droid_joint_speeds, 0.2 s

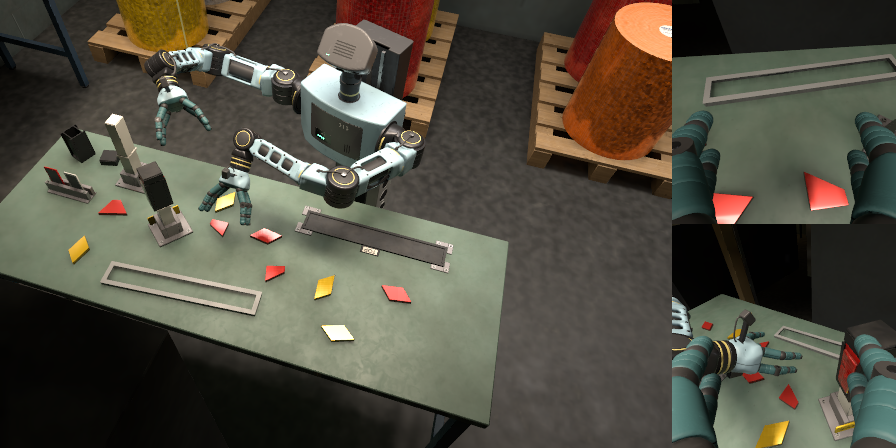R joints 89 84 -59 102 -40 62 -121, 487 -264 316, 47 82 -34, 83 -54 -13, 112, tips 19 -66 131, 19 66 131, -19 66 131, -19 -66 131. L joints 95 -7 -86 81 -138 103 3, 547 -84 142, 76 21 -61, 25 -97 -2, 112, tips 19 66 131, 19 -66 131, -19 -66 131, -19 66 131. Torso joints 498. Base. Camera 1110 641 1297, -51 -31 -80, -58 81 5

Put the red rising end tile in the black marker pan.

[0.00, 0.00, 0.00, 0.00, 0.00, 0.00, 0.00, 0.00, 0.000, 0.000, 0.000, 0.000, 0.000, 0.000, 0.000, 0.000, 0.000, 0.000, 0.000, 0.000, 0.02, -0.11, -0.03, -0.03, -0.05, 0.05, 0.13, 0.00, 0.000, 0.000, 0.000, 0.000, 0.000, 0.000, 0.000, 0.000, 0.000, 0.000, 0.000, 0.000, 0.000, 0.000, 0.000, 0.00]
